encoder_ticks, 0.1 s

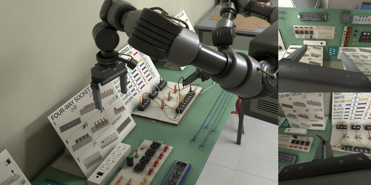R joints 98 18 -116 134 -53 -59 -18, 489 -52 244, 66 40 -64, 52 -86 0, 8. L joints 150 51 -142 103 -83 32 127, 450 470 430, 0 0 -100, 0 100 0, 110. Torso joints 800. Base. Camera -252 1170 998, 56 -67 -49, -78 -62 -5
3168,2253,727,3569,1442,1379,1845,8,3755,2633,430,3221,1103,2413,3496,110,800,0,0,2048

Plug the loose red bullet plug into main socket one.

3139,2193,708,3503,1420,1357,1904,0,3755,2633,430,3220,1103,2413,3495,110,800,0,0,2048
